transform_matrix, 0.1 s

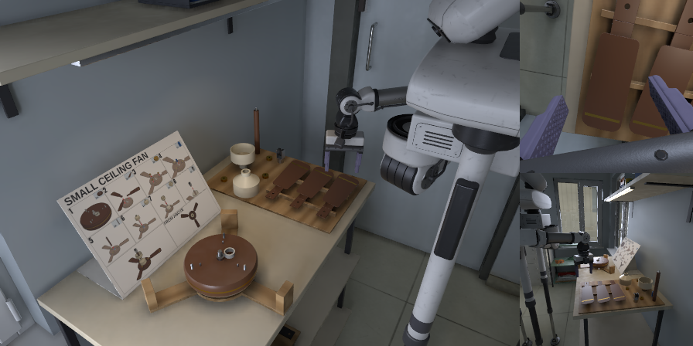R 467 -173 951, 0 0 -100, 91 42 -1, 81. Base. Camera 102 836 1624, 46 -69 -55, -84 -54 -2
matrix: -0.417 0.909 -0.004 0.467 0.909 0.417 -0.005 -0.173 -0.003 -0.006 -1.000 0.951; gripper: 0.081
base: 0.000 0.000 0.000

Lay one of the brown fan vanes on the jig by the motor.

matrix: -0.159 0.987 -0.006 0.473 0.987 0.159 -0.003 -0.161 -0.003 -0.006 -1.000 0.916
